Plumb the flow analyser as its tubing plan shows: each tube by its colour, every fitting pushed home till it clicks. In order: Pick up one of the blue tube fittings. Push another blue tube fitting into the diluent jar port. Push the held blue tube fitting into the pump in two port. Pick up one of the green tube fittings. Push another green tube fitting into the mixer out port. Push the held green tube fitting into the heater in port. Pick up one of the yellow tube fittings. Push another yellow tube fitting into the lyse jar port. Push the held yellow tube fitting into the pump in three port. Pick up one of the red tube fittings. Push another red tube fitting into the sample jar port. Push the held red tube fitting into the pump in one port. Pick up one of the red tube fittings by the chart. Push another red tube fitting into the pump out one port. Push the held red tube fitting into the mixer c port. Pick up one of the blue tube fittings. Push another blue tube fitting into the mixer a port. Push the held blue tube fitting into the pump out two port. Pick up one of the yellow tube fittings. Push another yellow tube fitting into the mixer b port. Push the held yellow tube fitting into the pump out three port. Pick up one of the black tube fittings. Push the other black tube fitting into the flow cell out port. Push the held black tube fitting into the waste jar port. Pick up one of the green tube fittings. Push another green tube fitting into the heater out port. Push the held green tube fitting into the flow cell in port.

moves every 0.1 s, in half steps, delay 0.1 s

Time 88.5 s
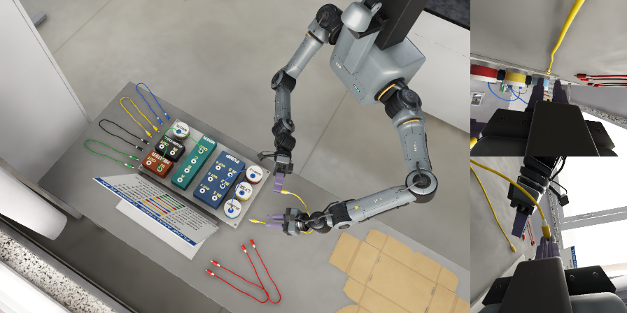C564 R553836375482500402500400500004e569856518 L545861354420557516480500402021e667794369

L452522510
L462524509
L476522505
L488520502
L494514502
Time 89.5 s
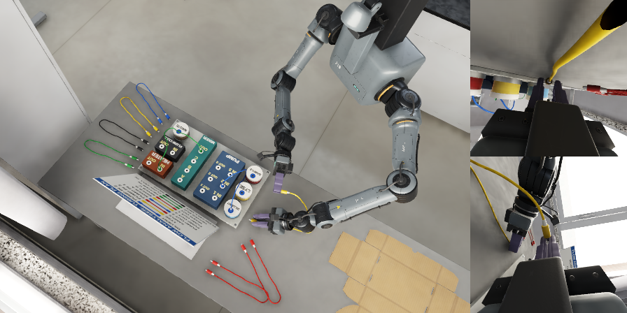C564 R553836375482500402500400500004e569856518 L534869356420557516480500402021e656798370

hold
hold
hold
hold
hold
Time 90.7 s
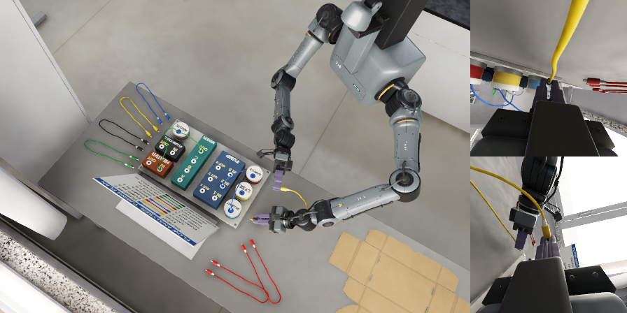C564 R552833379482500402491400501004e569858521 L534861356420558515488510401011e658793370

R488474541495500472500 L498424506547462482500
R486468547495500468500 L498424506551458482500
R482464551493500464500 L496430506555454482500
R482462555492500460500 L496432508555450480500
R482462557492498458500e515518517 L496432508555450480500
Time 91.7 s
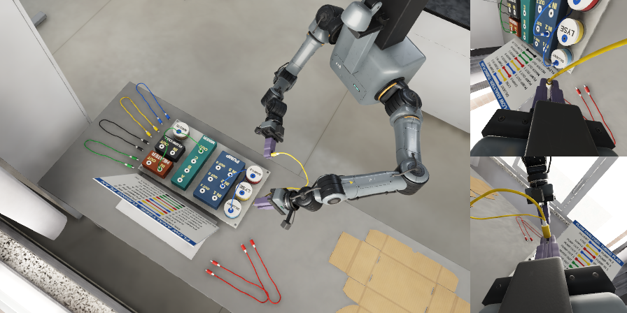C564 R542817406483500401429430512004e573867531 L533821360430570512568571480011e653779373

R459504532492498458500 L489462526549446482500
R453518526492500460500 L481482539549444482500e466486513
R449528520494500460500 L476500549549442482500e464492513
R447534514494498460500 L472512553547442484500
R446534512495498462500 L474524551545442484500
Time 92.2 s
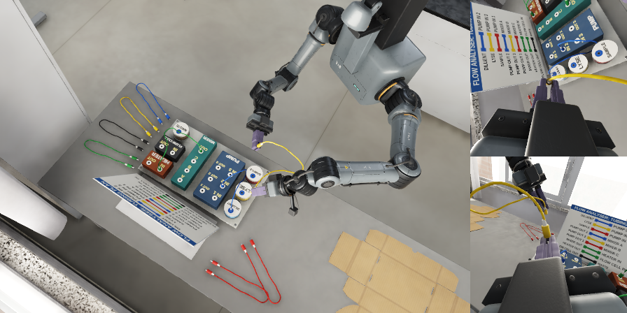C564 R529821413484500401408464515004e574867531 L528815370436576511570552550011e643777376

R452532510495500466500 L478536545545442484500
R458530508495500470500 L483548537545442484500
R464524507495500476500 L491566524542444486500
R472518505497500480500 L495580514536448489500
R478514505499500484500 L496582508528460491500
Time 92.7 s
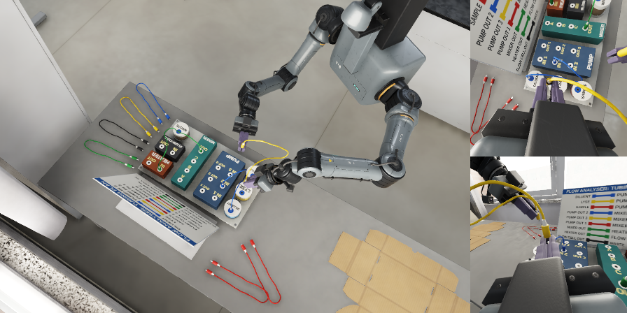C564 R517829416485500401401493515004e573866531 L523829380442581510533513593011e636786377

R484512503498500488500 L496576506520472493500
R490506502 L498560502510486496500e500522498
L500540502504496498500
R500500500 L502518500502498500500
hold
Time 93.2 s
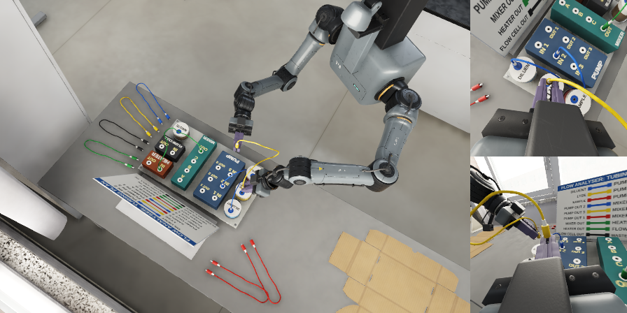C564 R514831416485500401401500515004e573866531 L523845381444582510516499599011e635793377

hold
hold
hold
hold
hold
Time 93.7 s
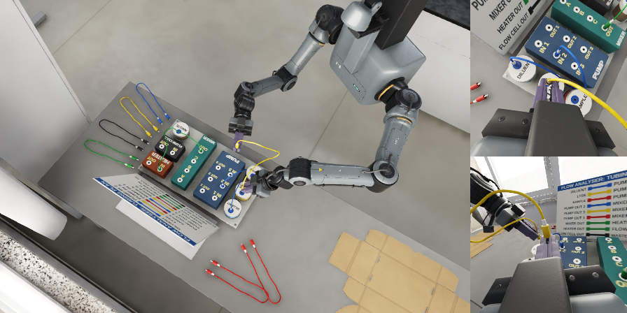C564 R514831416485500401401500515004e573866531 L523845381443582510516499599011e636793377

L500512500498500500500
L498524498
L498528498
L498524498
L500520500498498500500
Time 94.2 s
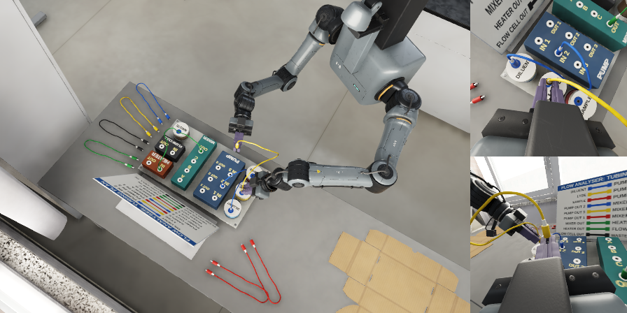C564 R514831416485500401401500515004e573866531 L522851381444582509516500599011e635795377

L500516500
L502514500
L504518498
L506522498
L508526498500500498500
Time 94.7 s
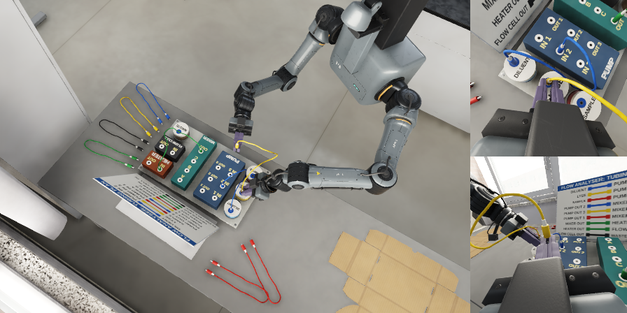C564 R514831416485500401401500515004e573866531 L522853381442581508515501599011e637797376

L510530498
L510534498
hold
L510526498
hold
hold
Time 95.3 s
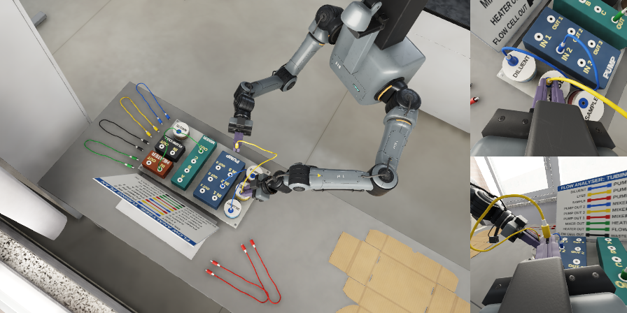C564 R514831416485500401401500515004e573866531 L523855381441580509516500599011e638798375

L504514498500500496500
L500502500500500498513
L500500500498500500500
hold
hold
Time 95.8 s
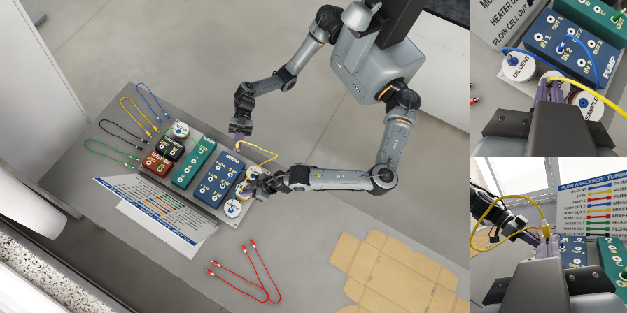C564 R514831416485500401401500515004e573866531 L523855381441580509516501599024e638799375

hold
hold
L500498500
L506490498
L512478498
L520460499
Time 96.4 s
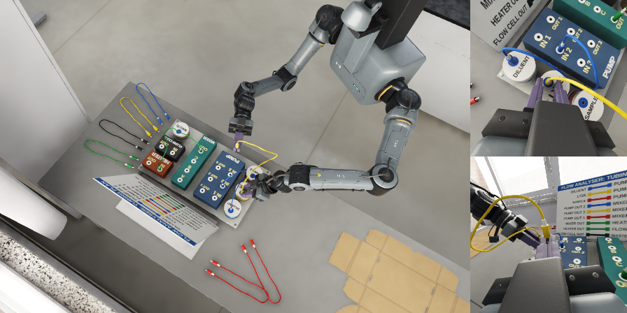C564 R514831416485500401401500515004e573866531 L523853381441580509516501599024e639798375

L524440505
L521426517500500498500e512458498
L509414532e498452504
L498406546500500496500
L492406558
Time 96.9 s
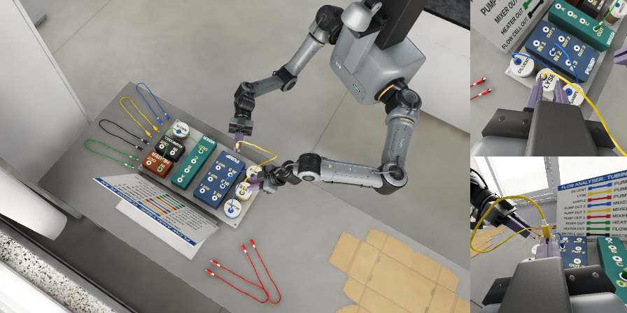C564 R514831416485500401401500515004e573866531 L528834385441581509515501599024e640787375

L491412568500498496500
L493424576e473436527
L493442584e481428529
L493464586e481450527
L489488574
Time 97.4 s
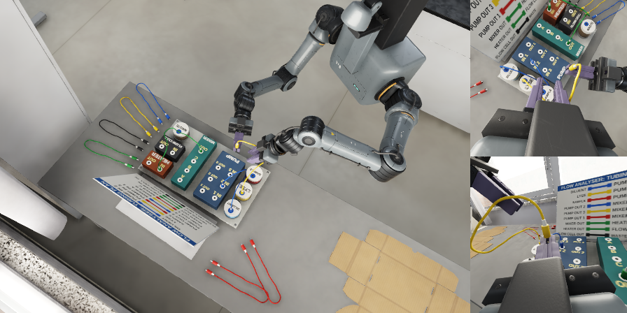C564 R514831416485500401401500515004e573866531 L526813406443582508515501599024e633772382

L484506557
L483516531
L486518513
hold
L498502500
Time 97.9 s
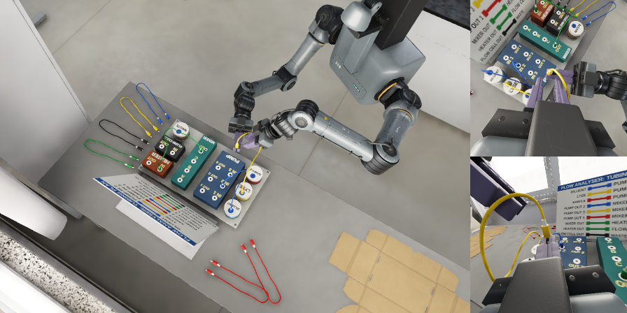C564 R514831416485500401401500515004e573866531 L522815417443582508515501599024e628772385

hold
hold
hold
hold
hold
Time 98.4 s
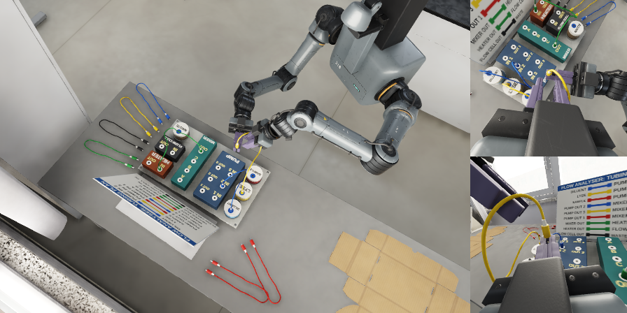C564 R514831416485500401401500515004e573866531 L522815417443582508515501599024e628772385

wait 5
L494508502
L488518502
L484526503
L480530503502502500500
L480530503
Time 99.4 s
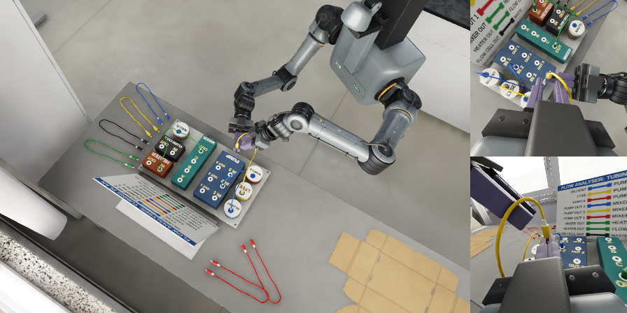C564 R514831416485500401401500515004e573866531 L519820417443582509516500599024e626775386

L484524503
L490518502
L494510502
L496504500
hold
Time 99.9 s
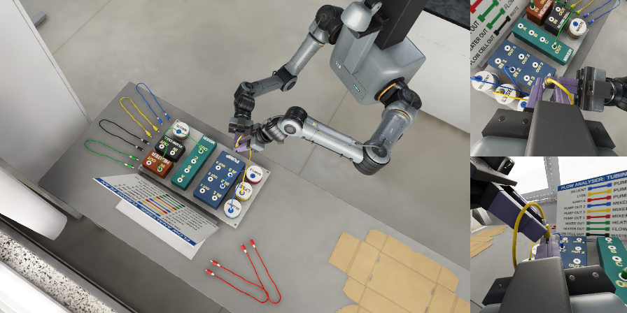C564 R514831416485500401401500515004e573866531 L516825418443582509516500599024e623777387

hold
L500500500500500500476
hold
hold
hold
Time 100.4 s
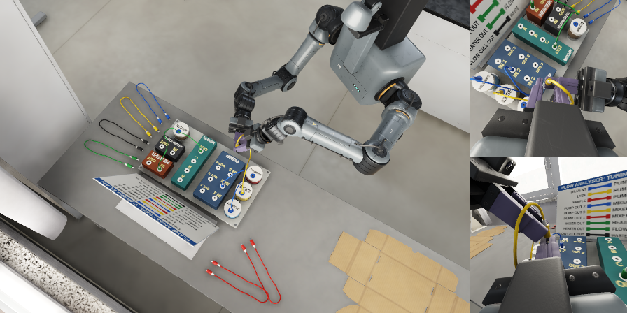C564 R514831416485500401401500515004e573866531 L516825418443582509516500599017e623777387

hold
hold
hold
hold
hold
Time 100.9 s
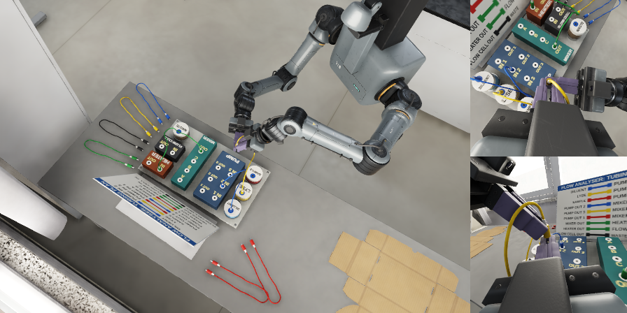C564 R514831416485500401401500515004e573866531 L516825418443582509516500599011e623777387

hold
hold
R500500500500500500516
hold
hold
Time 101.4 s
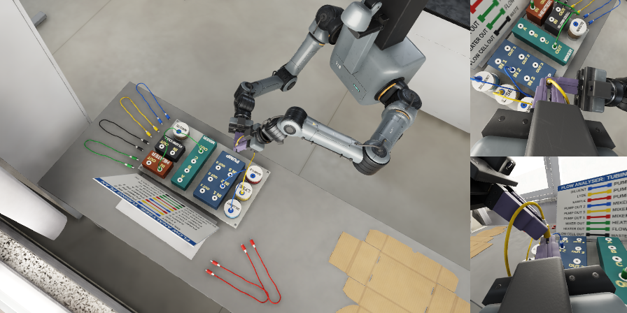C564 R514831416485500401401500515004e573866531 L516825418443582509516500599011e623777387

hold
hold
hold
R500500502 L500498500
R500500508 L500494500
R503500520 L498490496
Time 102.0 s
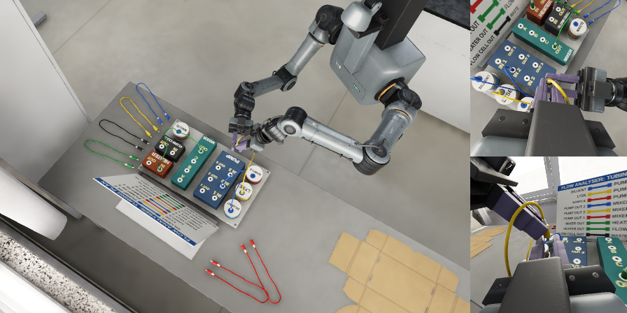C564 R514831417485500401401500515020e573867531 L516824418443582509516500599011e623777387

R505502534 L493498482
R506500544 L489512466
R508500548 L484534451e500510496
R508500546 L482550443
R505500534e511510516 L484562449
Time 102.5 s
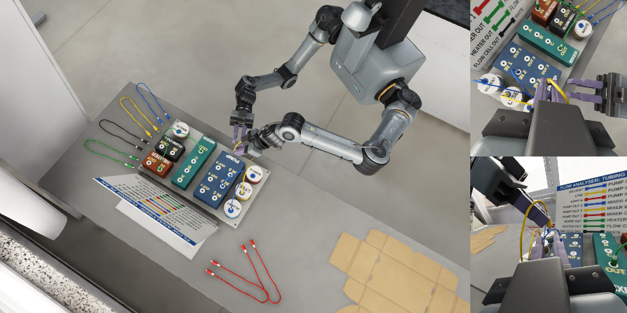C564 R516831427485500401401500515020e575871539 L513828409444582509516500599011e623779386

R503500522 L488566460
R502500508 L493564476
L497558486
L498542496
L498524500
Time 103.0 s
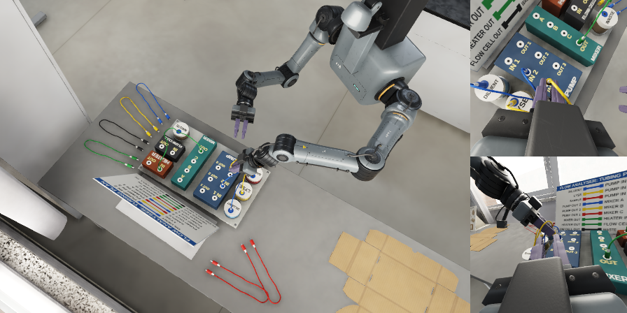C564 R516831431485500401401500515020e576871540 L510845401444582509516500599011e623788385

L500512500
hold
hold
L500500502
L500510502
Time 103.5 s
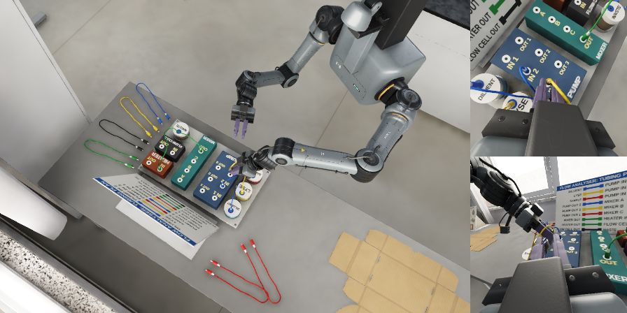C564 R516831431485500401401500515020e576871540 L510848401443582509516500599011e623789384

L500520500500498500500
L500524500
L500524500
L500522500
L500516500
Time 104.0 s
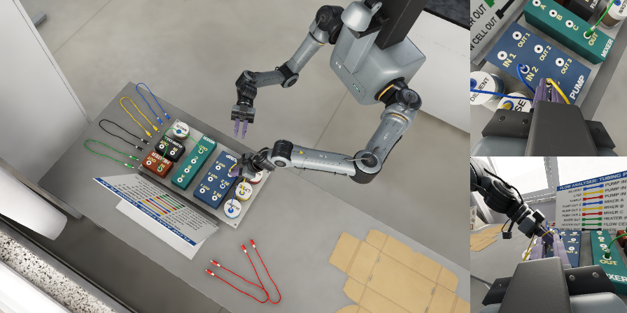C564 R516831431485500401401500515020e576871540 L510854401443582509515500599011e623792384

L502514500
L506518498
L508520498500500498500
L508524498
L510528498e500502500
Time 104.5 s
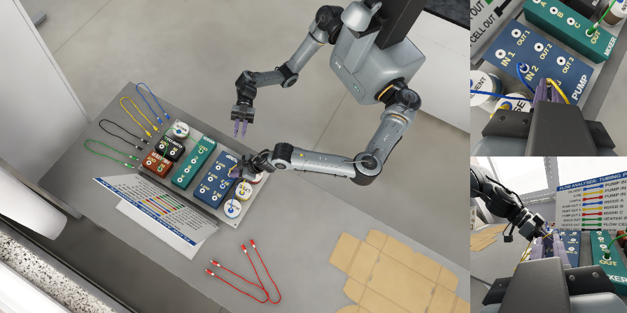C564 R516831431485500401401500515020e576871540 L510855401442581509515500599011e624794383

L510532498
L510530498
hold
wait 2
L506512500500500496500
L502502502500500498513
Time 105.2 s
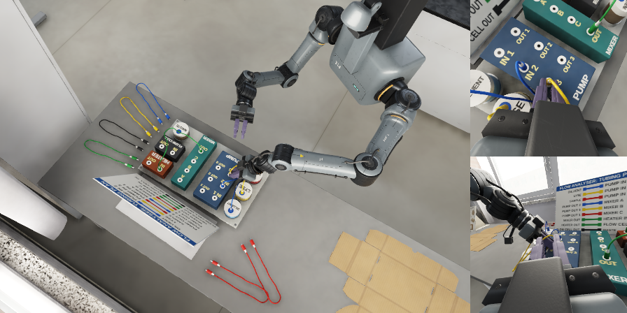C564 R516831431485500401401500515020e576871540 L510857401441580509515500599011e624794383

L500498502
hold
L500498500500500500500
hold
L502500500
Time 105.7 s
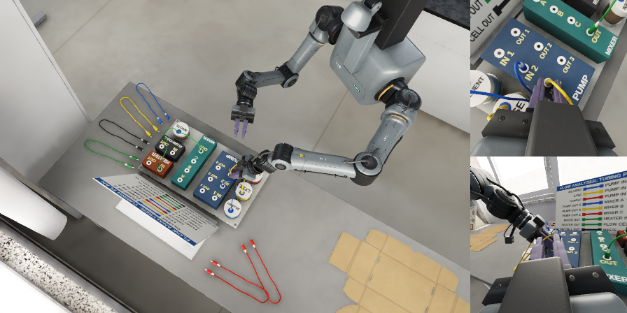C564 R516831431485500401401500515020e576871540 L510856401441581509515500599024e624794383

L502500500
L506492500
L512480498500500500494
L520462493
L526442491498498500500
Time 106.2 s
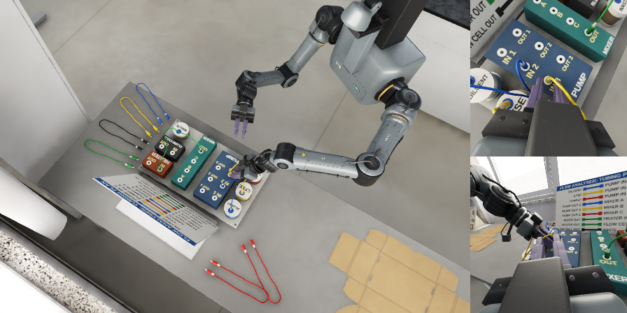C564 R516831431485500401401500515020e576871540 L513852401442581509515500599024e627792382

R500500500 L527418483494494498500
L525400477490494496500e518442499
L521384469484494497500e510426510
L519378461476494495500e503420520
L518388453466502493500
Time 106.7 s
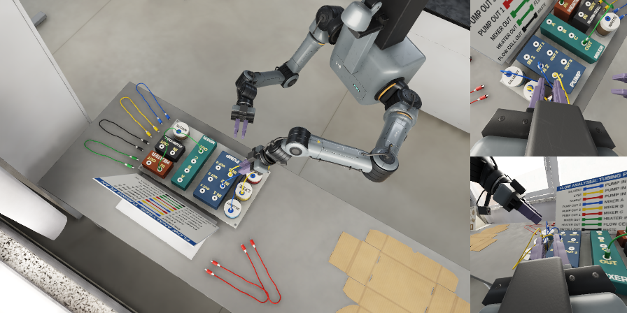C564 R516831431485500401401500515020e576871540 L520823393443582495510513599018e631775383

L524408443458514492500
L531444427449526486500
L537476411443534482500
L544508396441538478500e534484489
L550528386441540474500e539494482
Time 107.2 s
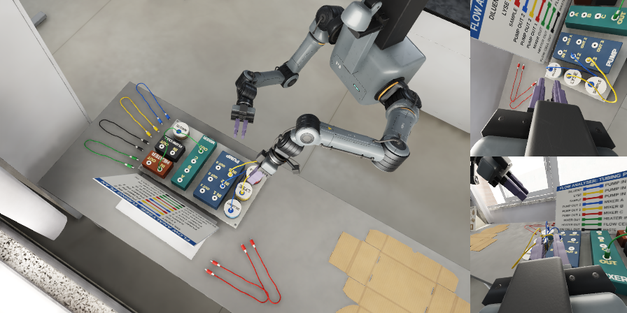C564 R516831431485500401401500515020e576871540 L529811371449580469538553576018e636764384

L551536382443540470500e539504480
L551538382443540466500e535508481
L551538382445540464500e533508483
L552538384446538462500
L552538384450538458500
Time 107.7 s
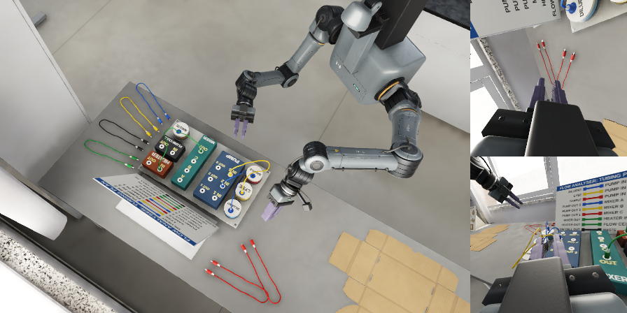C564 R516831431485500401401500515020e576871540 L543821338458573446577560520018e646766379

L552538384452542456500
L550546386458546456500e535536475
L548556390464546455500e533546475
L544570398470544459500e527554477
L540582408475540463500e519556481
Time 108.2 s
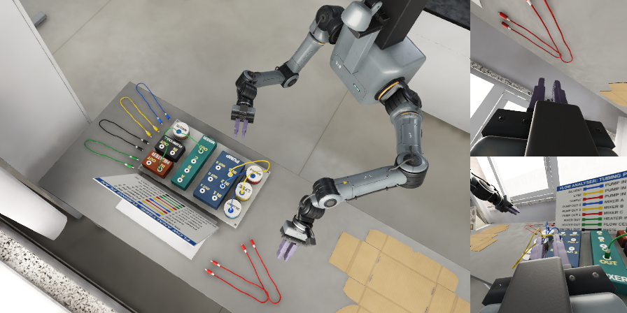C564 R516831431485500401401500515020e576871540 L557836308462567436592521467018e653776373

L533584427481532471500e513556485
L524578443487522480500
L516560459494512490500
L509538476498506496500
L504518490
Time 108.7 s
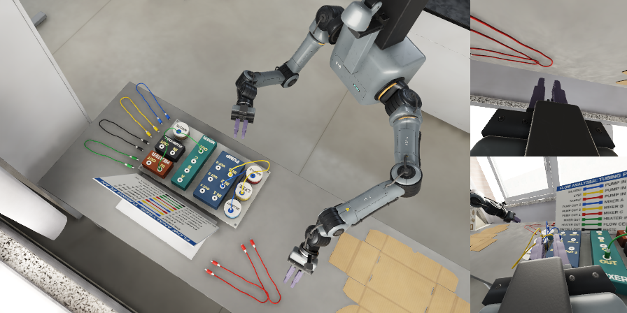C564 R516831431485500401401500515020e576871540 L564854293462567436586500449018e654787371

hold
hold
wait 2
L496506492500498500500
L489514484500496500500
L483522475500494500500
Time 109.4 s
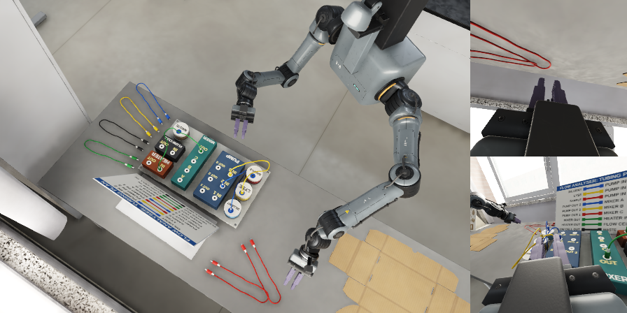C564 R516831431485500401401500515020e576871540 L563856291463567436587500450018e651788372

L481526465498490500500
L478530461498488500500
L478532461500488500500
L483532469500492500500
L487532478500494500500
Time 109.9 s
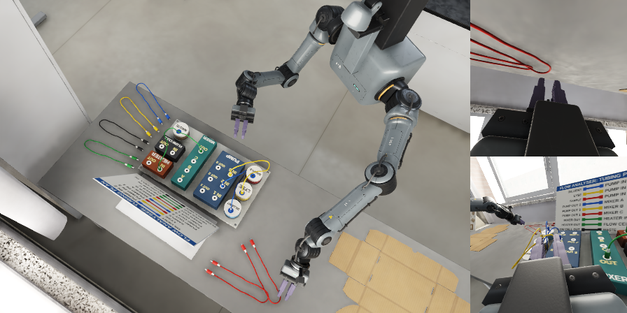C564 R516831431485500401401500515020e576871540 L558863282469567433591500458018e631800379

L494528488
L498524498
L502516498
L500508498
hold
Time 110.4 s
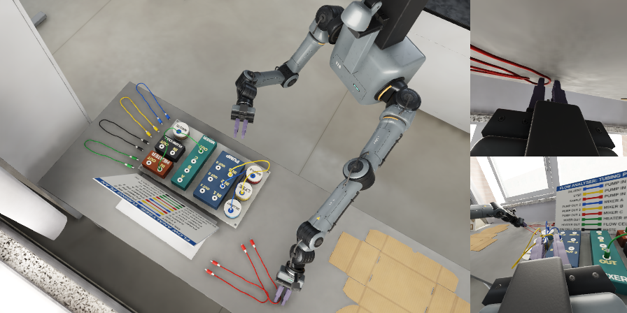C564 R516831431485500401401500515020e576871540 L556870280470567432592500460018e623808385

hold
L500504500498500500482
hold
hold
L502504498
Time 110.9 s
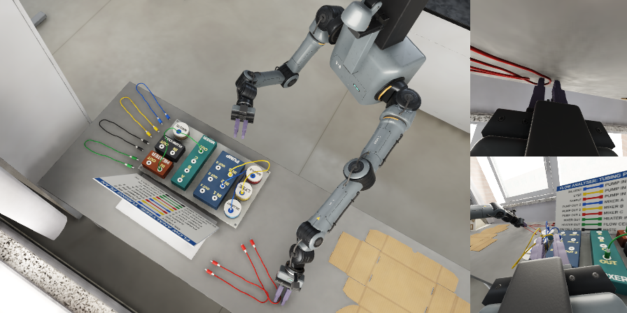C564 R516831431485500401401500515020e576871540 L556870280470566431592500460007e624807384

hold
hold
hold
hold
L502498500
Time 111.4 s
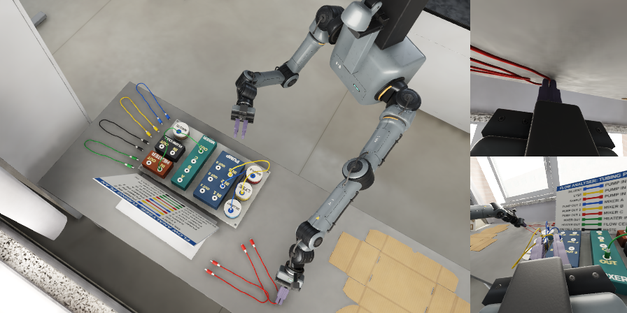C564 R516831431485500401401500515020e576871540 L556870280470566431592500460003e623808384

L502492500
L502478504e527476481
L500464512500502500500e551460468
L503450524500506502500
L503442536498508502500
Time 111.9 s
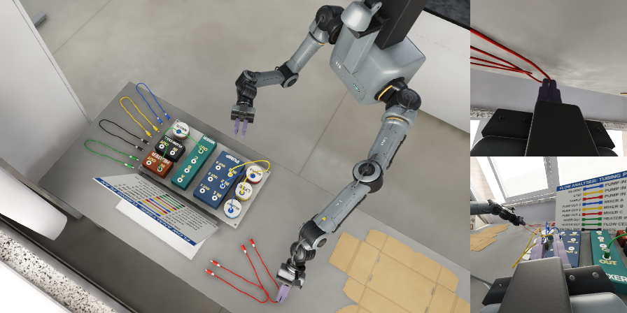C564 R516831431485500401401500515020e576871540 L556862282469566432591500458003e634799377

L504436546498508502500
L502434552498508502500
L502432552496510502500
L502428546496510502500
L502424540496510502500
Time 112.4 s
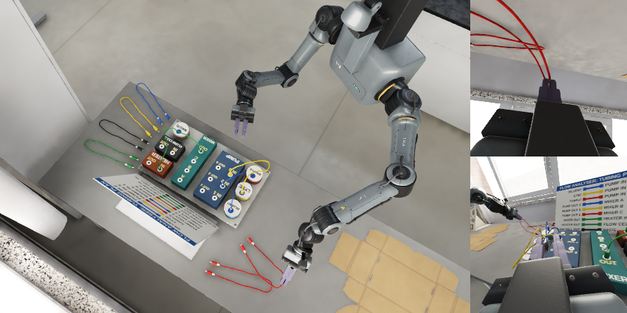C564 R516831432485500401401500515020e576871540 L557843296461563432587500451003e653787371

L501422536496510502500
L501420532496510504500
L499420530498510504500
L499420528498510502500
L501418528496508502500
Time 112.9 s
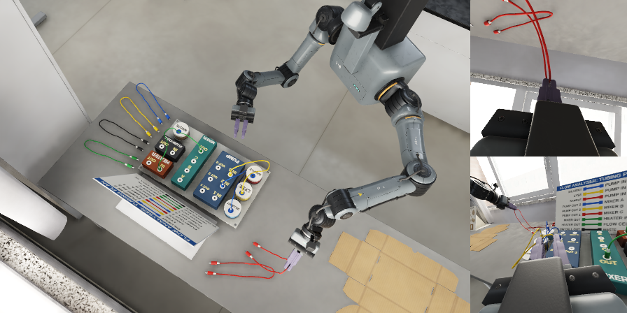C564 R516831431485500401401500515020e576871540 L558821305453559434582501443003e662780371

L501418530494508502500e520470505
L501418530496510502500
L501420528496510502500
L501420528496506502500
L501428526498504502500
